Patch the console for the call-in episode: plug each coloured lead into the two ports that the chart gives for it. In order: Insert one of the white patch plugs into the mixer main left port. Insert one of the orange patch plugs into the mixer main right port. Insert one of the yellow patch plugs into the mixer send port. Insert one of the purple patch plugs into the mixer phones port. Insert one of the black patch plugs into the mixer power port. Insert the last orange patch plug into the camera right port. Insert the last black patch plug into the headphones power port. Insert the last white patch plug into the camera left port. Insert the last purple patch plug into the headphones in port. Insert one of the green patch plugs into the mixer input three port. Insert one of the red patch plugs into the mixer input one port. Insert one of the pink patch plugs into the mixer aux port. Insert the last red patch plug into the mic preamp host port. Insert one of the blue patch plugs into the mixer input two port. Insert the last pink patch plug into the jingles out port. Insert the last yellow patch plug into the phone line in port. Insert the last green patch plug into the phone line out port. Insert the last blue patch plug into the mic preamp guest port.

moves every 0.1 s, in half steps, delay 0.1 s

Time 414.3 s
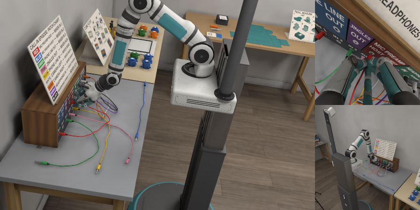C533 R432757625429570506529522593003t500493643i508499643m503508643r493511645l489495645e499614621

R480496503
R475496503
R472494504
R472494504
R474494505
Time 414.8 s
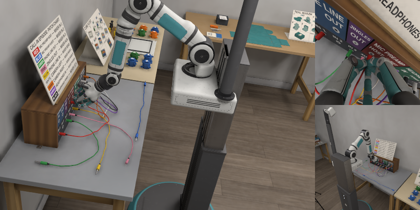C533 R431757625429570506529522593003t500493643i508499643m503508643r493511645l489495646e499615621

R478494504
hold
hold
hold
R482494503
R478494504
